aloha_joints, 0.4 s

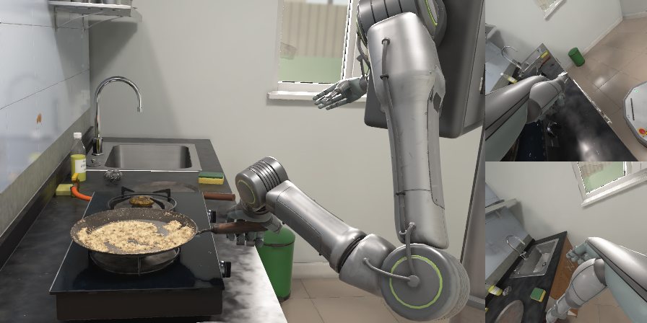R joints -6 72 110 42 -33 107, 613 -564 345, 63 57 -53, 64 -77 -7, 114, tips 18 -13 147, 25 124 148, 5 125 149, -15 125 145, -33 123 122. L joints -25 23 135 -132 75 139, 306 279 89, 8 -1 -100, -63 78 -6, 0, tips 64 -119 93, 27 -74 110, 6 -60 86, -14 -61 95, -35 -67 98. Torso joints 936. Camera -245 1108 550, 57 -79 -24, -80 -59 5
[-0.428, 0.405, 2.356, -2.310, 1.310, 2.428, 0.00, 0.064, -0.119, 0.093, 0.027, -0.074, 0.110, 0.006, -0.060, 0.086, -0.014, -0.061, 0.095, -0.035, -0.067, 0.098, -0.105, 1.258, 1.925, 0.725, -0.579, 1.868, 1.00, 0.018, -0.013, 0.147, 0.025, 0.124, 0.148, 0.005, 0.125, 0.149, -0.015, 0.125, 0.145, -0.033, 0.123, 0.122, 0.936]

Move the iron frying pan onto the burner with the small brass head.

[-0.473, 0.373, 2.396, -2.389, 1.214, 2.323, 0.00, 0.064, -0.119, 0.093, 0.027, -0.070, 0.105, 0.006, -0.060, 0.085, -0.014, -0.059, 0.093, -0.035, -0.065, 0.096, -0.106, 1.259, 1.924, 0.725, -0.578, 1.868, 1.00, 0.018, -0.013, 0.147, 0.025, 0.124, 0.148, 0.005, 0.125, 0.149, -0.015, 0.125, 0.145, -0.033, 0.123, 0.122, 0.936]
